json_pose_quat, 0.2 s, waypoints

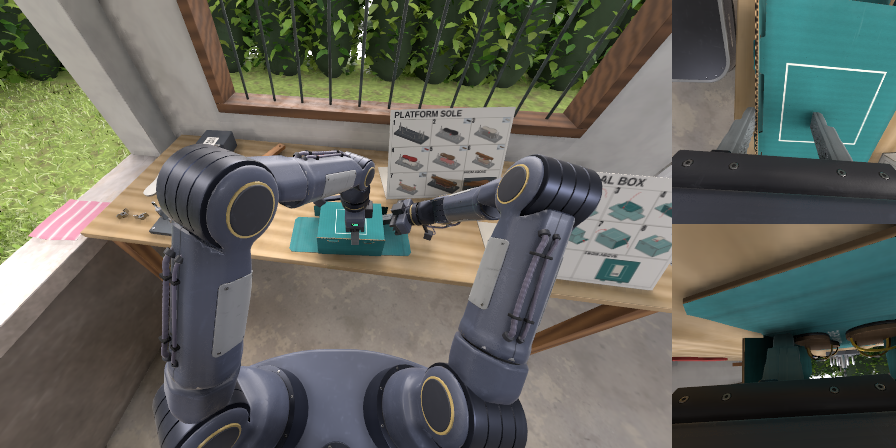R 564 -141 18, 32 74 -60, -92 39 -1, 0. L 468 -58 88, 5 -7 -100, 100 -5 5, 60. Base. Head 0 51. Camera 47 -1 633, 63 0 -77, 0 -100 0
{"right": {"position": [0.564, -0.141, 0.018], "rotation": [0.376, -0.494, 0.745, 0.245], "gripper": 0.000}, "left": {"position": [0.468, -0.058, 0.088], "rotation": [0.043, 0.723, 0.689, -0.008], "gripper": 0.060}, "base": [0.000, 0.000, 0.000], "head": [-0.004, 0.884]}

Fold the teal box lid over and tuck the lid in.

{"right": {"position": [0.562, -0.142, 0.007], "rotation": [0.365, -0.496, 0.750, 0.241]}, "left": {"position": [0.468, -0.057, 0.087], "rotation": [0.042, 0.723, 0.690, -0.008], "gripper": 0.054}, "head": [-0.007, 0.883]}
